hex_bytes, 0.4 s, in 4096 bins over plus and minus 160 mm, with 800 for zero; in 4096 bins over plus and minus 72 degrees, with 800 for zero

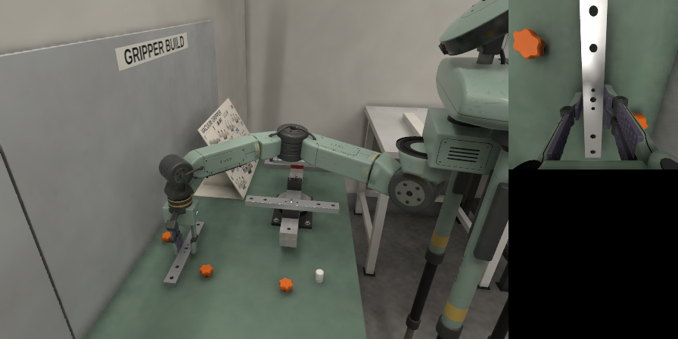R -202 622 746, 0 100 0, -99 0 15, 32. Base. Camera 644, -1 45 89, 100 1 0

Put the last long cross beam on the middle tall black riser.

7AD79C4A58018007C1D60800800800
